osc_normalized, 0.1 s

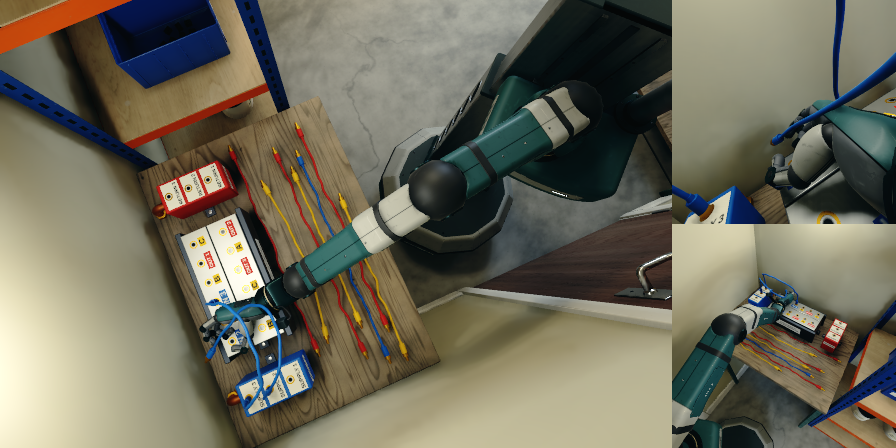R 782 -435 121, 93 7 -35, 11 -99 10, 19, tips 17 23 107, 17 71 108, 7 43 74. Base. Camera 522 -269 1032, -11 -6 -99, -42 91 -1

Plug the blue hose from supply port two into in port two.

[0.000, 0.000, 0.000, 0.000, 0.000, 0.000, 0.61, 0.000, 0.000, 0.000, 0.000, 0.000, 0.000, 0.000, 0.000, 0.000, 0.000, 0.000, 0.000]
